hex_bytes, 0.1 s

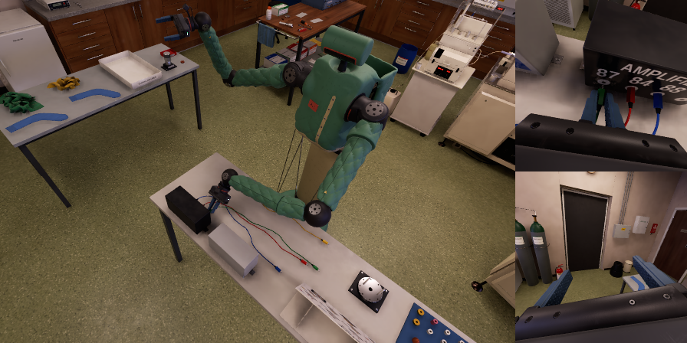R -421 604 1417, -88 7 -46, -46 -33 82, 110. L -151 1276 825, -45 73 -52, -75 0 66, 14. Base. Camera 1326, 6 75 66, 100 -8 0

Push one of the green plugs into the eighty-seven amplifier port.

80080080080080080000081A806816800800800FF1800800800
